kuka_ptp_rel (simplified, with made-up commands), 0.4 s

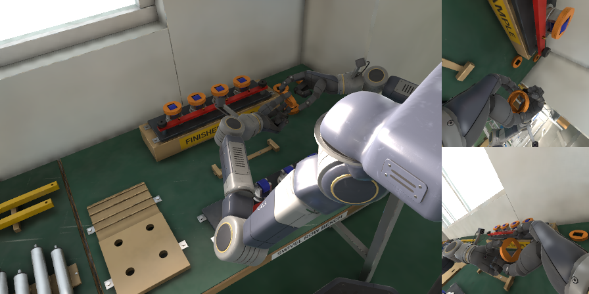R joints 65 34 -84 98 94 -33 7, 507 -33 143, 3 94 -35, 97 7 25, 70, tips 15 4 124, 24 90 125, 6 89 125, -10 40 66, -22 39 60. L joints 46 39 -72 83 105 -57 88, 508 -12 138, -2 -94 34, -33 33 88, 50, tips 15 -15 124, 24 -80 125, 6 -80 125, -10 -43 56, -22 -41 51. Torso joints 586. Base. Camera -158 553 760, 66 -33 -68, -51 -86 -8

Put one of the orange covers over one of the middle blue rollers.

R: PTP_REL {A1 -0.68, A2 -0.25, A3 -0.06, A4 -0.21, A5 -0.54, A6 0.58, A7 0.21}
R: GRIP(46.0)
R: SET_thumb({thumb_x -0.1, thumb_y 12.0, thumb_z 0.0})
R: SET_index({index_x 0.0, index_y -12.2, index_z 0.0})
R: SET_middle({middle_x 0.0, middle_y -12.1, middle_z 0.0})
L: GRIP(35.3)
